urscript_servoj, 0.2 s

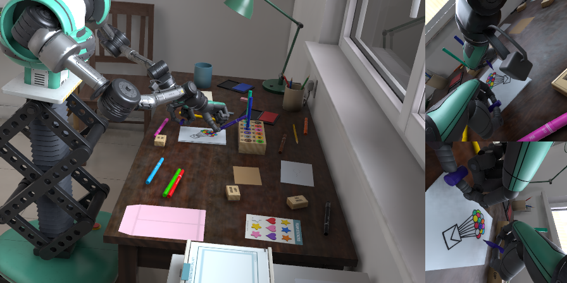R joints 60 13 -82 78 16 -44 1, 574 84 34, 58 -22 -79, 35 94 0, 0, tips 17 36 105, 19 56 108, 7 45 62, -10 43 56, -22 42 51. L joints 18 48 -45 121 14 -65 48, 421 145 18, 1 1 -100, -99 17 -1, 1, tips 18 -35 106, 19 -58 107, 7 -46 62, -10 -43 56, -22 -41 51. Torso joints 261. Base. Camera 570 -1510 780, -2 90 -44, 100 6 8
servoj([1.0399, 0.2239, -1.4280, 1.3574, 0.2809, -0.7655, 0.0217]) # right
rq_move(255) # right
set_thumb([0.017, 0.036, 0.105]) # right
set_index([0.019, 0.056, 0.108]) # right
set_middle([0.007, 0.045, 0.062]) # right
set_ring([-0.010, 0.043, 0.056]) # right
set_little([-0.022, 0.042, 0.051]) # right
servoj([0.3096, 0.8409, -0.7901, 2.1205, 0.2359, -1.1290, 0.8461]) # left
rq_move(251) # left
set_thumb([0.018, -0.035, 0.106]) # left
set_index([0.019, -0.058, 0.107]) # left
set_middle([0.007, -0.046, 0.062]) # left
set_ring([-0.010, -0.043, 0.056]) # left
set_little([-0.022, -0.041, 0.051]) # left
set_torso([0.261])
set_base([0.000, 0.000, 0.0000])

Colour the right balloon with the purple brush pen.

set_thumb([0.021, 0.055, 0.095]) # right
set_index([0.023, 0.035, 0.092]) # right
set_middle([0.007, 0.044, 0.063]) # right
servoj([0.3093, 0.8462, -0.7872, 2.1094, 0.2421, -1.1139, 0.8411]) # left
rq_move(255) # left
set_thumb([0.019, -0.044, 0.103]) # left
set_index([0.020, -0.049, 0.102]) # left
set_base([0.000, 0.000, -0.0001])
